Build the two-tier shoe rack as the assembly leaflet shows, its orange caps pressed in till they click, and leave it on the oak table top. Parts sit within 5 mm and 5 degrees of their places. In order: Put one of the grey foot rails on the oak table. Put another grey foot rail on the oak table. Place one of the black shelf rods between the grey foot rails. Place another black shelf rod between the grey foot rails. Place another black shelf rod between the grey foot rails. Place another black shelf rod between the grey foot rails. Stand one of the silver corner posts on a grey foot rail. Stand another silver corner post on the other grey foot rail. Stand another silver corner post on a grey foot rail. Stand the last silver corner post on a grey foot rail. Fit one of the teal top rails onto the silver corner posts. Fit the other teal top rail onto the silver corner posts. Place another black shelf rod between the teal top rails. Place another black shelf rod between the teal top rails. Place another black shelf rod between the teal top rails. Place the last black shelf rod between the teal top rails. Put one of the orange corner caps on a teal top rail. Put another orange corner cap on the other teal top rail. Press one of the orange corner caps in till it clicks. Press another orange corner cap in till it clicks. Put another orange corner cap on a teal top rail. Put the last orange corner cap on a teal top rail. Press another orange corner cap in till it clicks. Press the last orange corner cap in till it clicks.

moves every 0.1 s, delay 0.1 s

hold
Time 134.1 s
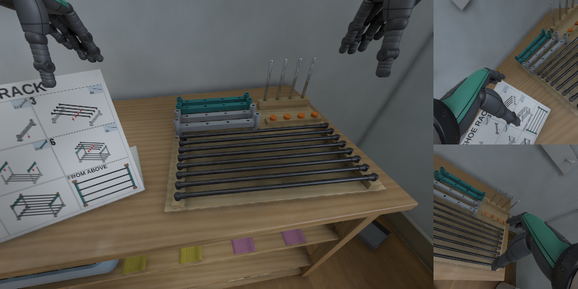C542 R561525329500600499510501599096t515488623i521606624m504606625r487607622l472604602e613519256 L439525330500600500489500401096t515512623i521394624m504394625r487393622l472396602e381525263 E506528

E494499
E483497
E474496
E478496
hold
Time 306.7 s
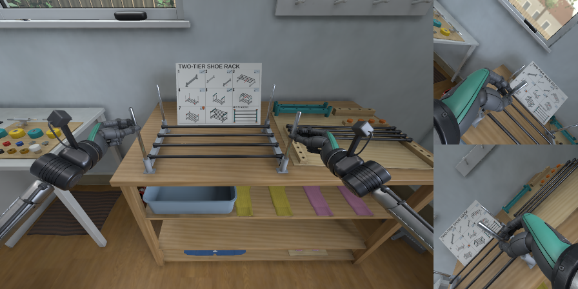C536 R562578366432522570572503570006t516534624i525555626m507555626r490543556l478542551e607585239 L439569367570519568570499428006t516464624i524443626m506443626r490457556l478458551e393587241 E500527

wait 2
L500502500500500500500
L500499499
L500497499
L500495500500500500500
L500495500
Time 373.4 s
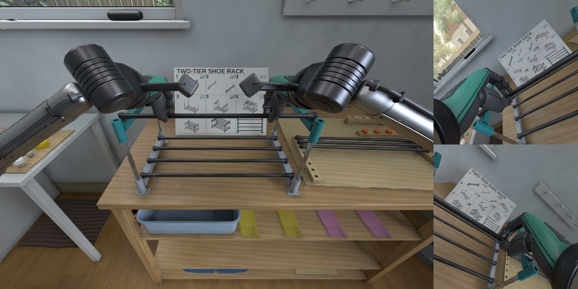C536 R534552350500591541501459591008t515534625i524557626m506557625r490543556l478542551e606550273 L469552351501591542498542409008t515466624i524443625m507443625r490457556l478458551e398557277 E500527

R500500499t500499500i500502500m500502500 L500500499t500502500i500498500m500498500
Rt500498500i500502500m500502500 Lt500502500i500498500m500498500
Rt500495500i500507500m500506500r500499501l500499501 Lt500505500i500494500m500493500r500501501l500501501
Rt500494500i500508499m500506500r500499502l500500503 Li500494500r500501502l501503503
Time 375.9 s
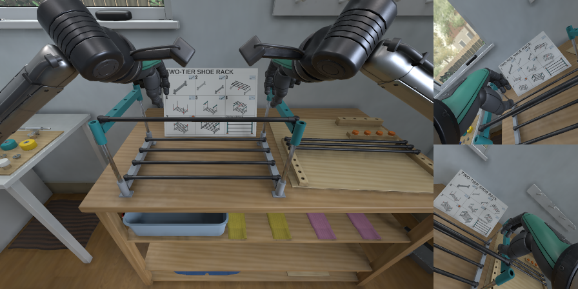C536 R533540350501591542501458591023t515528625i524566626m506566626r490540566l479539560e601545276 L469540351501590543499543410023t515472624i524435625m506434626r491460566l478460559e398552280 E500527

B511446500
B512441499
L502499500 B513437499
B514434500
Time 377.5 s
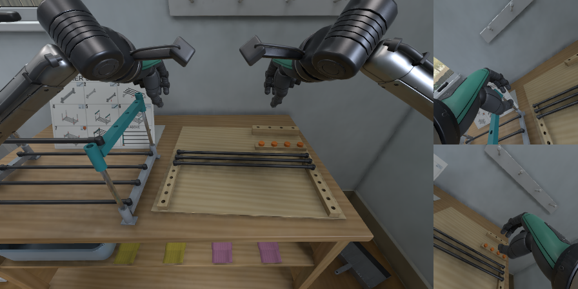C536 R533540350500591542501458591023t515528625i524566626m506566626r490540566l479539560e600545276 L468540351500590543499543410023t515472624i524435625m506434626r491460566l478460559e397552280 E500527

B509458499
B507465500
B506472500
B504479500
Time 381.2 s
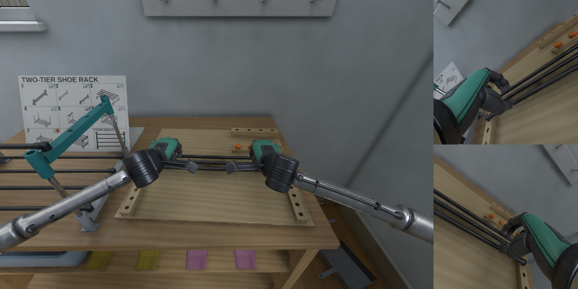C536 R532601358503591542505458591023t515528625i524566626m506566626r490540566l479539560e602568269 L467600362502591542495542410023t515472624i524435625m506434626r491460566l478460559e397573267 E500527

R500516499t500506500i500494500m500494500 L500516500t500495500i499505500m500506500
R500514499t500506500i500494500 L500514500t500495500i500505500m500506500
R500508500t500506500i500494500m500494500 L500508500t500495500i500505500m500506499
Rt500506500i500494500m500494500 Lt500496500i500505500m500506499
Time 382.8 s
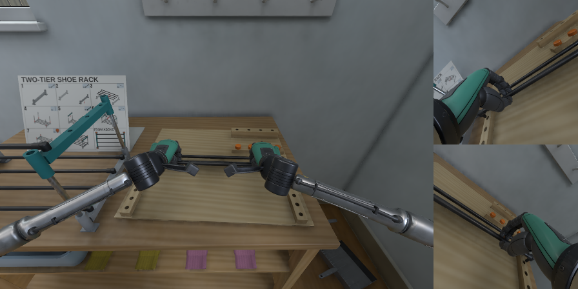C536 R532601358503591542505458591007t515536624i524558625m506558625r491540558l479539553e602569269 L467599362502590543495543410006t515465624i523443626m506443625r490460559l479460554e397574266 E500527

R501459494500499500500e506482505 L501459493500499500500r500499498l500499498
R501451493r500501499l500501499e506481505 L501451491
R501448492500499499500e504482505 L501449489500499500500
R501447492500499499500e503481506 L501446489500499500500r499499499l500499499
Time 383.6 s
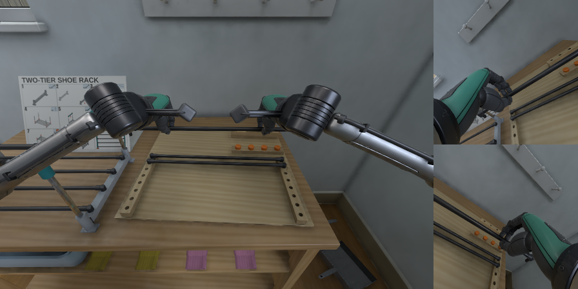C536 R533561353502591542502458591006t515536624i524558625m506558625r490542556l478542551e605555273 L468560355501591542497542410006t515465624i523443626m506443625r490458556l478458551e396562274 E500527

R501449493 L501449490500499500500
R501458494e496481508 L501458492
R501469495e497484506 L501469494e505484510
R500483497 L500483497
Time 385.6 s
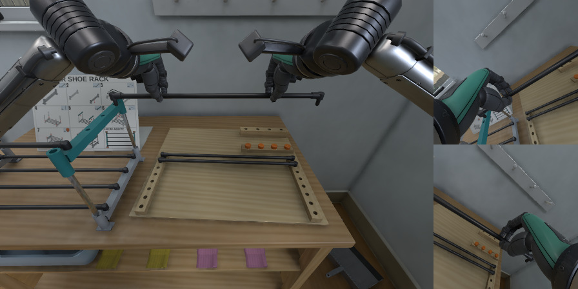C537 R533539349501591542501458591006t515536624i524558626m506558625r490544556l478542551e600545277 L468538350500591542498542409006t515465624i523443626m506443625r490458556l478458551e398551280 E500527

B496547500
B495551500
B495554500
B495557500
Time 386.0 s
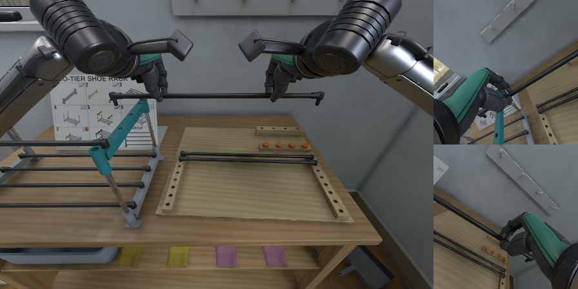C537 R533539349501591542500458591006t515536624i524558626m506558625r490544556l478542551e600545277 L468538350501591542498542409006t515465624i523443626m506443625r490458556l478458551e397551280 E500527

B495560500
B494563500
B494564500
B494565500
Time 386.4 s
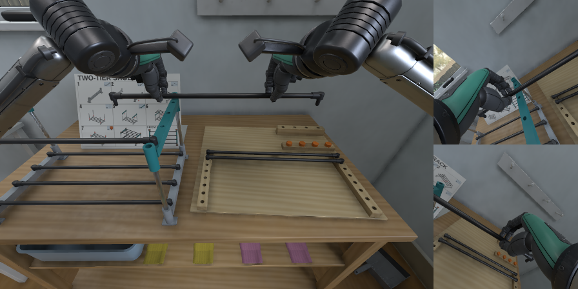C537 R533539349501591542501458591006t515536624i524558626m506558625r490544556l478542551e603544277 L468538350501591542498542409006t515465624i523443626m506443625r490458556l478458551e400551281 E500527

L500499499 B494565500
B494565500
Lt502484495r500499499 B495564500
B495563500
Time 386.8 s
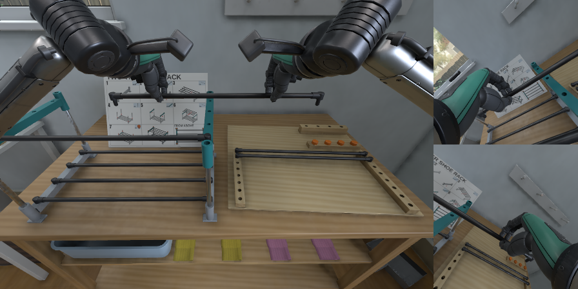C537 R533539349501591542500458591006t515536624i524558626m506558625r490544556l478542551e603545277 L468538350501591542498542409006t515465624i523443626m506443625r490458556l478458551e400551281 E500527

B495561500
B494558500
B495555500
B495552500
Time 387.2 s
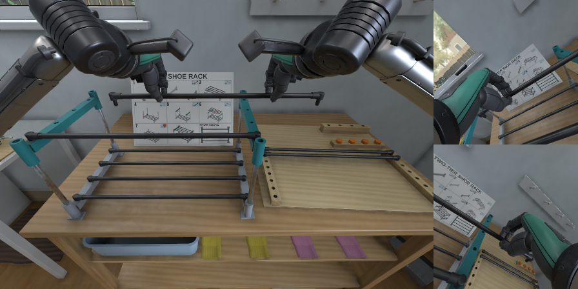C537 R533539349501591542500458591006t515536624i524558626m506558625r490544556l478542551e603544277 L468538350501591542498542409006t515465624i523443625m506443625r490457556l478458551e401551281 E500527

B496548500
B496544500
B497539500
B497533500
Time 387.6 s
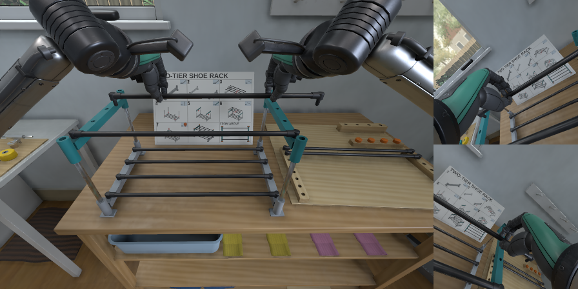C537 R533539349501591542500458591006t515536624i524558626m506558625r490544556l478542551e601544277 L468538350501591542498542409006t515465624i523443625m506443625r490457555l478458551e399551281 E500527

B497527500
B498522500
B499517500
B499510500
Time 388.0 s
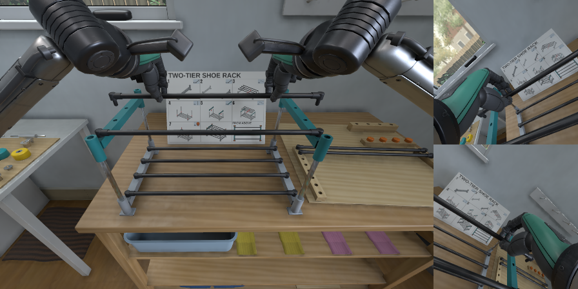C536 R533539349501591542500458591006t515536624i524558626m506558625r490544556l478542551e602545277 L468538350501590543498543410006t515465624i523443625m506443625r490457555l478458551e400551281 E500527

hold
hold
Rt502516495
hold
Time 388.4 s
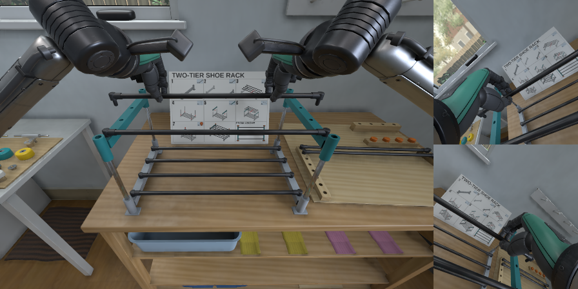C536 R533539349501591542500458591006t515536624i524558626m506558625r490544556l478542551e603545277 L468538350501591542498542409006t515465624i523443625m506443625r490457555l478458551e401551281 E500527

L499500500500499500500
hold
hold
hold
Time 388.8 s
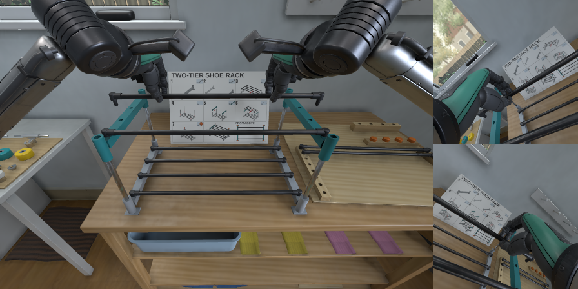C537 R533539349501591542500458591007t515536624i524558625m506558625r490544556l478542551e603544277 L468538350500591542499542409006t515465624i523443625m506443625r490457555l478458551e401551281 E500527

R500509500 L500508499
R499518501501499500500 L499517499501499500500
R498520501 L498520499
R499516500 L499516499
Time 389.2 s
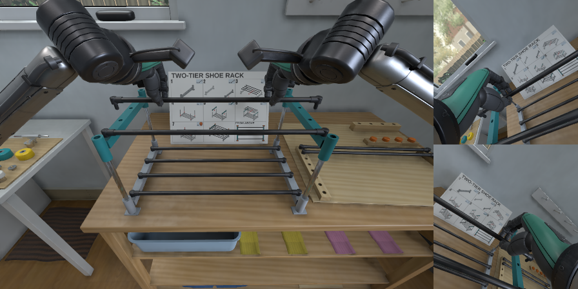C536 R533542350501590543500457590007t515536624i524558625m506558625r490544556l478542551e604546276 L468541350500590543499543410006t515465624i523443625m506443625r490457555l478458551e400553280 E500527

R500509499 L500508500
hold
L500500499
hold
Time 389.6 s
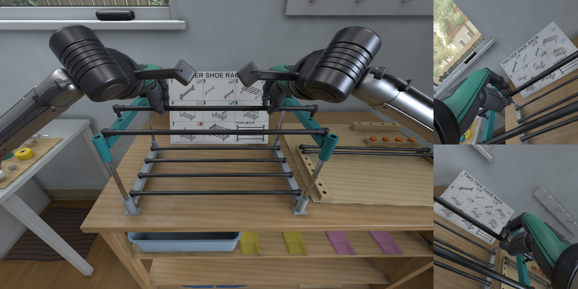C537 R533547350501590543500457590007t515536624i524558625m506558625r490544556l478542551e604548275 L468546350500590543500543410006t515465624i523443625m506443625r490457555l478458551e399555278 E500527

hold
L500499500
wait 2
R499502500 L499502500
R499505500 L499505501
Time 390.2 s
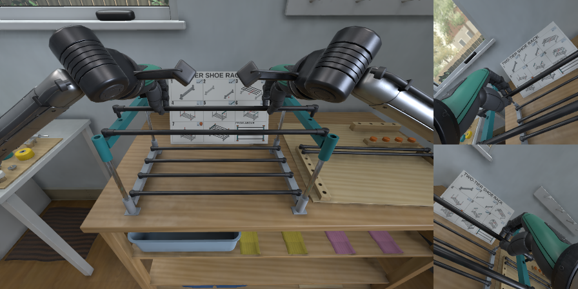C537 R533547350501590543500457590007t515536624i524558625m506558625r490544556l478542551e604548275 L468546350500590543500543410006t515465624i523443625m506443625r490457555l478458551e399555278 E500527

R499506500 L499506501
R500505500 L500505500
R500504499 L500504500
R500503499 L500503500
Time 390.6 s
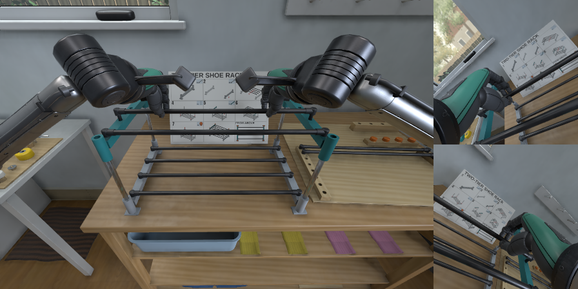C537 R533549350501590543500457590007t515536624i524558625m506558625r490544556l478542551e605550274 L468548350500590543500543410006t515465624i523443625m506443625r490457555l478458551e398556277 E500527

R500502499
L500500499
R500500500 L500500499
hold
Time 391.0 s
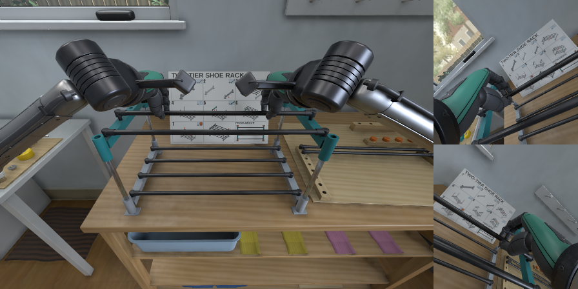C537 R533550350501590543500457590007t515536624i524558626m506558625r490544556l478542551e605550274 L468549350500590543500543410006t515465624i523443625m506443625r490457555l478458551e398557277 E500527

hold
hold
R500504499t501508497i499495498m500496498 L500505499t501492498i500504499m500505498
R500509499t500501500i500499500m500499500 L500509499t499500500i500501500m500501500
Rt500499500i500501500m500501500 L500508499t500501500i500499500m500499500
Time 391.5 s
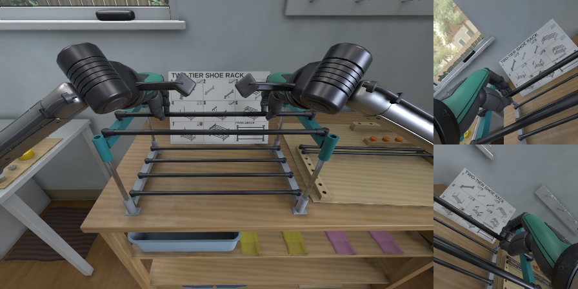C536 R533552350501590543500457590008t515535625i524558626m506558625r490544556l478542551e605551274 L468551350500590543500543410008t515466625i524443626m506443626r490457555l478458551e398558276 E500527

Rt500499500i500502500m500502500 Lt500501500i499498500m500498500
R500500500t500498500i500502500m500502500 Lt500501500i500498500m500498500
Rt500498500i500503500m500503500 Lt500502500i500497500m500497500
Rt500494500i500506500m500506500r500498503l500499503 Lt500506500i500493500m500493500r500501504l501502502
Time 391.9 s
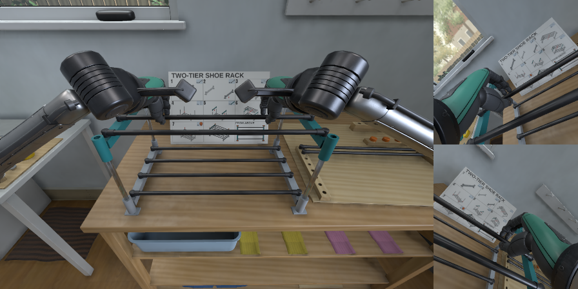C536 R532553350501590543500457590013t515533625i524561626m506561625r490544556l478542551e605551274 L468552350500590543500543410012t515468625i523440626m506440626r490457555l478458551e397558276 E500527

Rr500499503 Lt500505500l500501503
R500498499r500498506l501498506 L500498500i500496500r500502506l501502505
R500488499r500499504 L500487500r500501504l500501504
R501476500r499500503l500500503 L500475500i501500500r500500504
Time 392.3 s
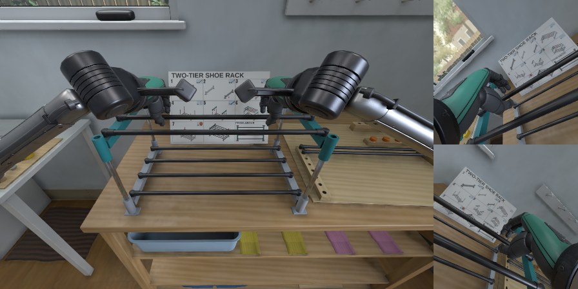C537 R532552350501590543500457590023t515528625i524565626m506565625r490541561l478540556e605551274 L468551350500590543500543410023t514472625i523434626m506434626r490459561l478460555e397558276 E500527

R502470500500501500500r500500502l500500502e496485507 L502469501500501500500r500500503l500500502
R503471500499501501500r500500502 L503471501500502500500
R503481500 L502482501r500500502l501500502e503489506
R501492500r500500502l501500501 L501493500r500500502
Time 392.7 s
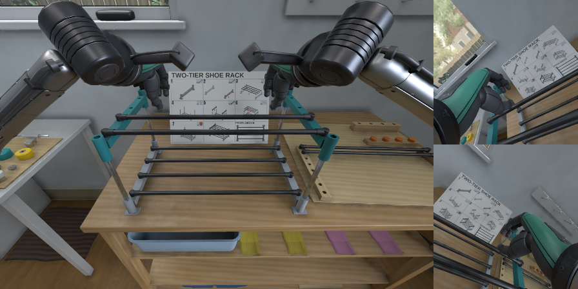C537 R533541350500591542501458591023t515528625i524566626m506566625r490541564l478539559e604546276 L468540351501590543498543410023t514473625i524434626m506434626r490459565l478461558e400553280 E500527

Rr500499501 L500499500
Rr500499501
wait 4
R501500500 L500501500
hold
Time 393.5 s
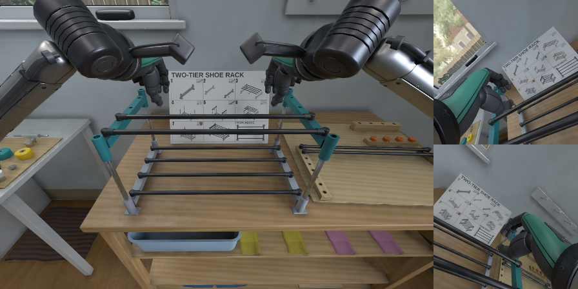C537 R533540350500591542501458591023t515528625i524566626m506566625r490540566l479539559e603545276 L469539351501590543498543410023t514473625i524434626m506434626r490459566l479461559e400552280 E500527

L500500500
R500500500
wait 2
B500497500
B501492500
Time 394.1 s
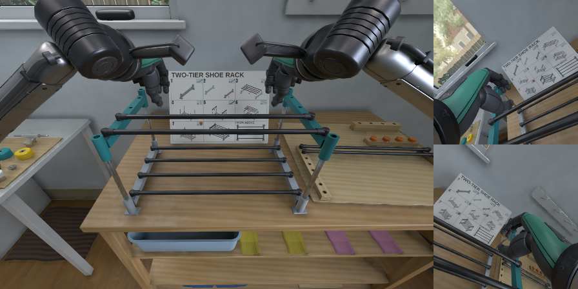C537 R534540350500591542501458591023t515528625i524566626m506566625r490540566l479539559e603545276 L469539351501590543498543410023t514473625i524434626m506434626r490459566l479461559e400552280 E500527

B501485500
B501478500
B502471501
B503465501
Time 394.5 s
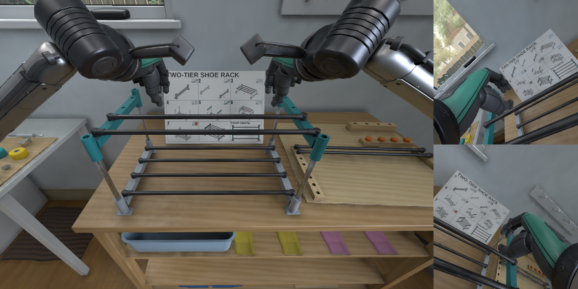C537 R534540350501591542501458591023t515528625i524566626m506566625r490540566l479539559e604545276 L469539351501590543498543410023t514473625i524434626m506434626r490459566l479461559e401552280 E500527

B503459501
B503454500
B503449500
B504445501
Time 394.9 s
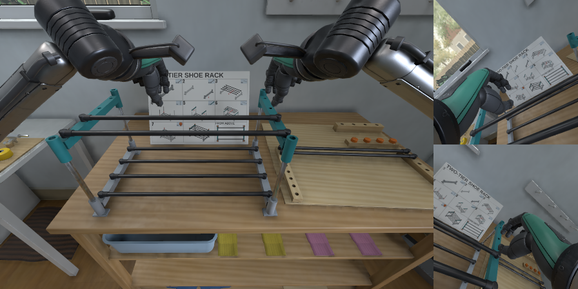C537 R534540350501591542501458591023t515528625i524566626m506566625r490540566l479539559e601545276 L469539351501590543498543410023t514473625i524434626m506434626r490459566l479461559e398552280 E500527

B504441501
B505437501
B505434501
B505432501
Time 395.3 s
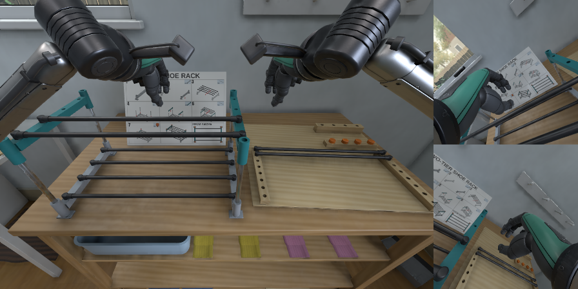C537 R534540350500591542501458591023t515528625i524566626m506566625r490540566l479539559e604545276 L469539351501590543498543410023t514473625i524434626m506434626r490459566l479461559e401552280 E500527

B504430500
B505429501
B505429501
R500500500 B505429501
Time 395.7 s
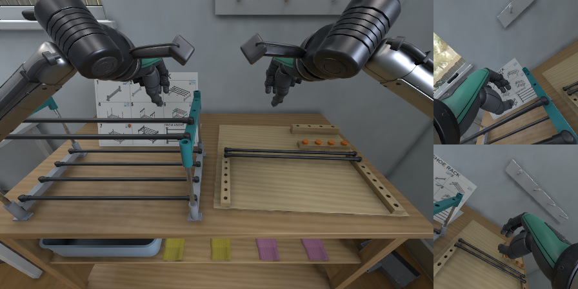C537 R534540350500591542501458591023t515528625i524566626m506566625r490540566l479539559e600545276 L469539351501590543498543410023t514473625i524434626m506434626r490459566l479461559e397552280 E500527

B505430501
B505432501
B504434501
B504437500
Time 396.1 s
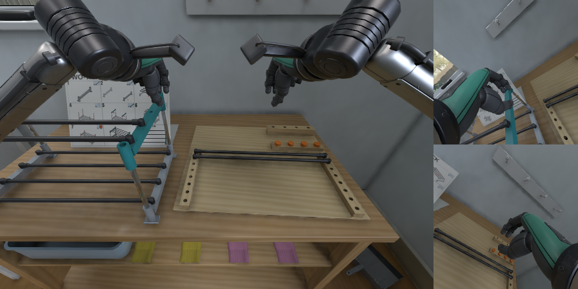C537 R534540350500591542501458591023t515528625i524566626m506566625r490540566l479539559e603545276 L469539351500590543498543410023t514473625i524434626m506434626r490459566l479461559e400552280 E500527

B504440501
B504445501
B504449501
B503454500
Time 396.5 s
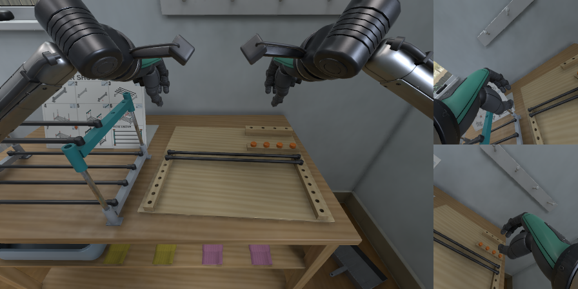C537 R534540350500591542501458591023t515528625i524566626m506566625r490540566l479539559e600545276 L469539351500590543498543410023t514473625i524434626m506434626r490459566l479461559e397552280 E500527

B503460500
B502466500
B502472500
B501478501
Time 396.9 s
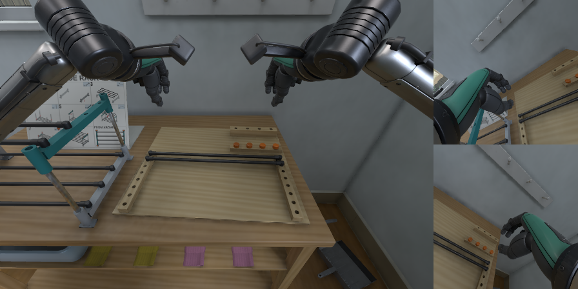C537 R534540350500591542501458591023t515528625i524566626m506566625r490540566l479539559e601545276 L469539351500590543498543410023t514473625i524434626m506434626r490459566l479461559e398552280 E500527

B501484501
B501491500
hold
hold
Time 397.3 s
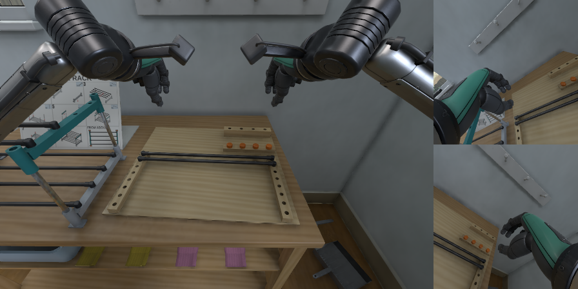C537 R534540350500591542501458591023t515528625i524566626m506566625r490540566l479539559e603545276 L469539351500590543498543410023t514473625i524434626m506434626r490459566l479461559e400552280 E500527

hold
hold
hold
hold
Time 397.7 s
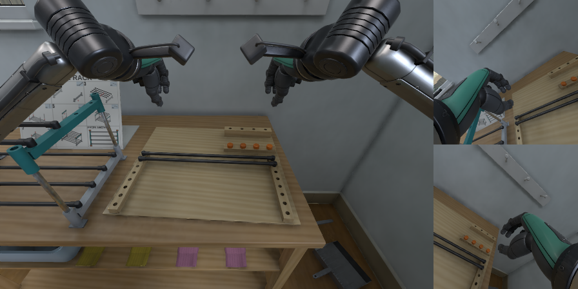C537 R534540350500591542501458591023t515528625i524566626m506566625r490540566l479539559e604545276 L469539351501590543498543410023t514473625i524434626m506434626r490459566l479461559e400552280 E500527

hold
hold
R497513505 L497513506
R494528510500501500500 L494528512500501500500
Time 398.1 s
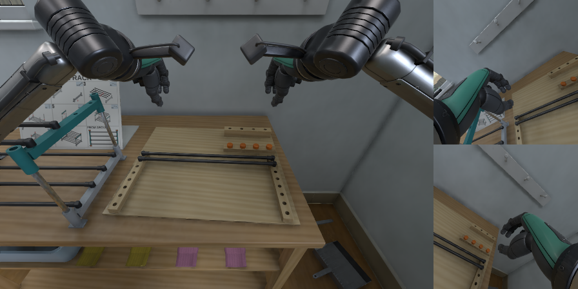C537 R534540350500591542501458591023t515528625i524566626m506566625r490540566l479539559e603545276 L469539351501590543498543410023t514473625i524434626m506434626r490459566l479461559e400552280 E500527

R491541516500502500500 L491541519
R489546518500502500500 L489547522500502500500
R488550519e491518502 L489550523
R489550519500502500500e490518502 L489550522500502500500
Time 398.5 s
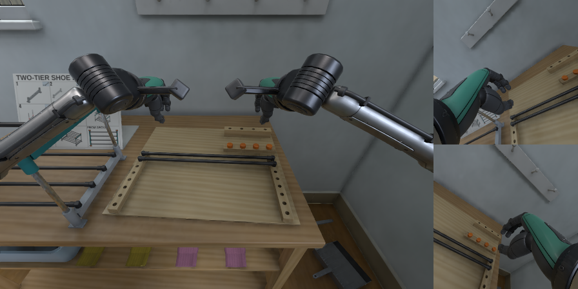C537 R530558356501591542503458591023t515528625i524566626m506566625r490540566l479539559e601552277 L465557359501590543496543410023t514473625i524434626m506434626r490459566l479461559e397558276 E500527

R489549518e488519503 L490549521500502500500
R489550517501502500500e487520502 L489550521500502500500
R491552515e488520501 L491552519
R493550512500501500500e489519499 L493550515
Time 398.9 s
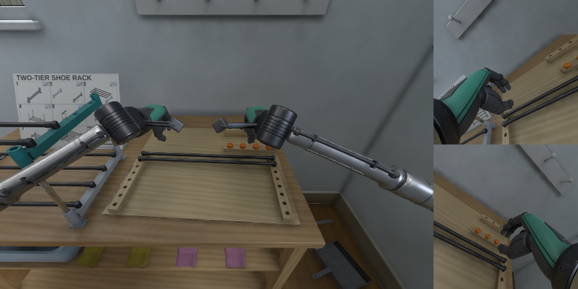C537 R525579364503591542505458591023t515528625i524566626m506566625r490540566l479539559e596560278 L460578368502591542494542410023t514473625i524434626m506434626r490459566l479461559e395565271 E500527

R496543507e493516497 L496544508500501499500
R498531502e496511496 L499531503
R500518499e500507497 L500518499
hold
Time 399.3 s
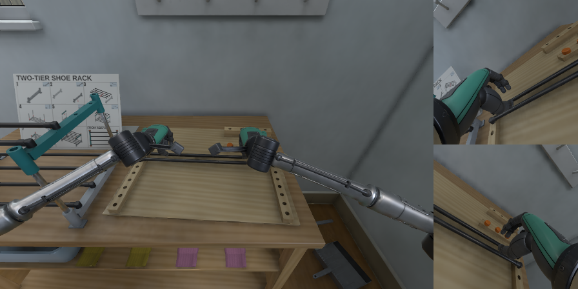C537 R524596367503591542506458591023t515528625i524566626m506566625r490540566l479539559e593567277 L459595372504591542493542410023t514473625i524434626m506434626r490459566l479461559e396571268 E500527

hold
hold
hold
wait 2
R500508500 L499508500
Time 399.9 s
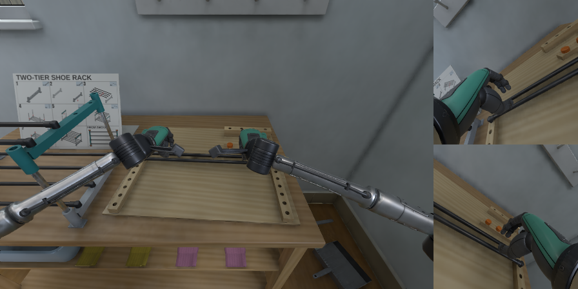C537 R524596367503591542506458591023t515528625i524566626m506566625r490540566l479539559e593567277 L459595371504591542494542410023t514473625i524434626m506434626r490459566l479461559e396571267 E500527

R500517501 L499517501501500501500
R500521500 L500521501
R500518500t500504500i500496500m500497500 L500518500t501495500i500504500m500504500
R500516500t500506500i500494500m500495500 L500515499t501493500i500507500m500506500
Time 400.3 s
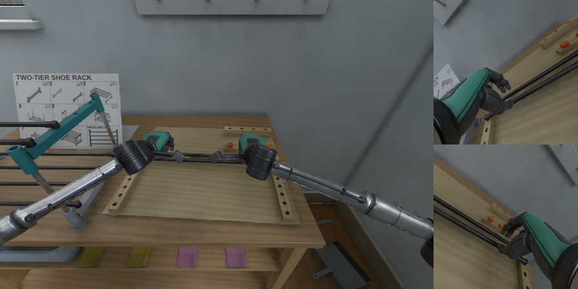C537 R524603367503591541506458591023t515528625i524566626m506566625r490540566l479539559e592570276 L459601372503590543493543410023t514473625i524435626m506434626r490459566l479461559e397574266 E500527

R500514499t500506500i500494500m500495500 L500514499t500493499m500506499e501502499
Rt500506500i500494500m500495500 Lt500494499i500507499m500506499
R500502500t500505500i500494500m500495500 L500502500t500495500i500507500m500506500
Rt500501500i500497500m500495500 Lt500501500i500501500
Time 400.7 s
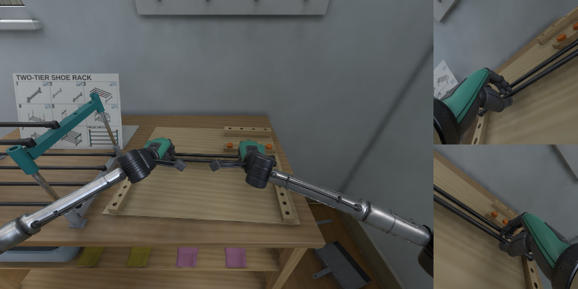C537 R524607367503591542506458591010t515534625i524559626m506559626r490540566l479539559e592571275 L459606372503590543493543410009t515466624i524442626m506441625r490459566l479461559e397575266 E500527

Rt500503499i499497499m500499499 Lt500496499i499503499m500501499r500500499
R500501500t501510497i498494498m500497498r500500499l500500499 Lt501489496i498506497m500503497r500500497l500500498
Rt502517495i498492497m499495497r500500497l500500497 Lt502482493i498508496m500506496
Rt502520493i498490496m499492496 Li498509497r500500497l501500497
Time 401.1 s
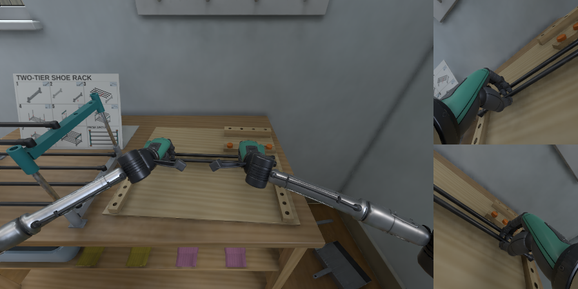C537 R524607367503591542506458591008t515535625i524557626m507558625r490540565l479539559e592571275 L459606372503590543493543410007t515465624i524443626m506442625r490459564l478460558e397575266 E500527

Ri498489496r500500497l501500497 Lt502483494i498510496m499508496r500500497
R500499500t502518493r500500497 L500498500t502484495m499508497r500500497l501499498
R500491500l501501498 L500491501r500500497l500500498
R500482500r500500497l500500498 L500482501l500500498
